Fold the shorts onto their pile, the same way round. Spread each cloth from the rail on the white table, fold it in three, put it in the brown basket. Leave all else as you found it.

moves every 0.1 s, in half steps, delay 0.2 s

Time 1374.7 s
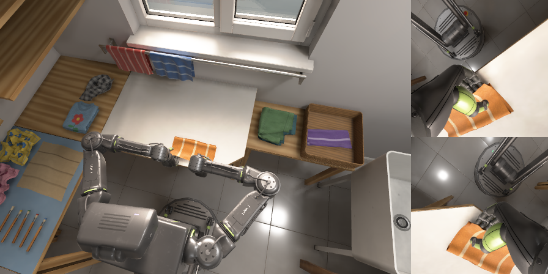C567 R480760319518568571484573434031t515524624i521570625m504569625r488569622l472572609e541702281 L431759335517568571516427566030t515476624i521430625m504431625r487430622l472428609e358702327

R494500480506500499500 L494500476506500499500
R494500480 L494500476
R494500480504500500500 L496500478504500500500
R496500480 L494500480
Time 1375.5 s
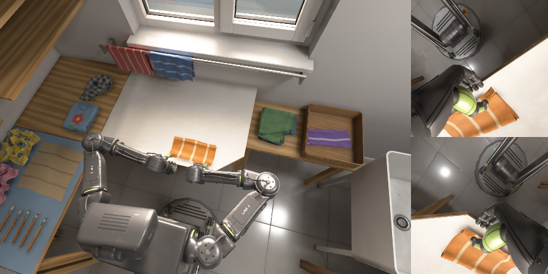C567 R478760311519565574485576437031t515524624i521570625m504569625r488569622l472572609e541703281 L429759326518564574515423563030t515476624i521430625m504431625r487430622l472428609e358703327

hold
hold
R498498496t500488500i500512500m500512500r500512500l500511500 L500498496t500513500i500487500m500487500r500487500l500487500
R497498494502500500500t500476500i500524500m500520500r500523500l500521499 L499498494t500524500i500476500m500476500r500477500l499477497
R497498494t500472500i500526500m500527500r500523501l499523497 L499498494502500498500t500528500i500473500m500477501r501477501l499475495
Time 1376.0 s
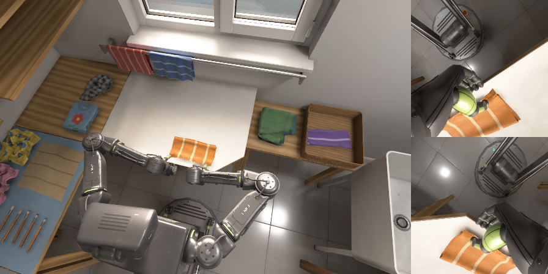C567 R478760310519565574485576437031t515524624i521570625m504569625r488569622l472572609e541703281 L429759325518564574515424563030t515476624i521430625m504431625r487430622l472428609e358703327

R497500494502500500500i500518500m500520500r500519499l501514496 L499500494t500519500m500482500r500482499l500485495
R498504496l500508497 L499504494502500500500
R498506498502500498500 L500506498m500495499
R500506500504500498500 L502506500502500500500l501501501
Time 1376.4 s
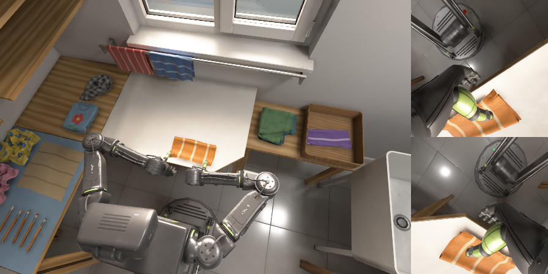C567 R478760309519564575485577438088t515495625i521598626m504598626r488597622l472596606e541704281 L429759324519564575515423562087t515505624i521402625m504404626r488403622l472401605e358703327

R500506500l500501500 L502506500
R500506500 L502506498502500500500l500501501
R498506500502500500500 L502506498l500499500
R498506500 L500506500502500500500
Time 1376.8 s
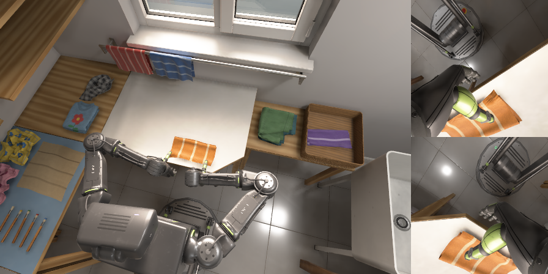C567 R478762310519562576486578440090t515494624i521599626m504600626r488599621l472600605e540705281 L429761324519563576515422561090t515506624i521401625m504401625r487400621l473402605e359704327

R498506500502500500500 L500506500504500500500
R500506500502500500500 L502506500
R500506500502500500500 L502504500
R500506502502500500500 L502506500502500498500
